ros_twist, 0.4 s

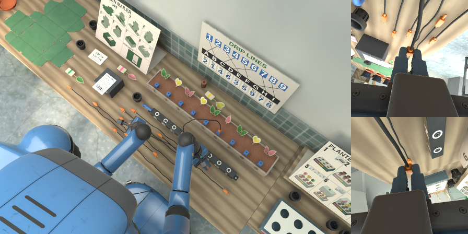R 456 -103 121, 4 -56 -83, 98 -13 13, 11. L 377 320 123, 9 57 -81, -97 -13 -20, 11. Base. Camera 151 -167 1510, 27 23 -94, 64 -77 0

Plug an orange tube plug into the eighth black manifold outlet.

right_twist: {linear: {x: 0.135, y: -0.085, z: 0.137}, angular: {x: 0.94, y: -0.30, z: -0.42}}
right_gripper: {position: 0.000}
left_twist: {linear: {x: -0.012, y: -0.162, z: 0.135}, angular: {x: -0.91, y: -0.43, z: 0.25}}
left_gripper: {position: 0.000}
cmd_vel: {linear: {x: 0.000, y: 0.000}, angular: {z: 0.000}}
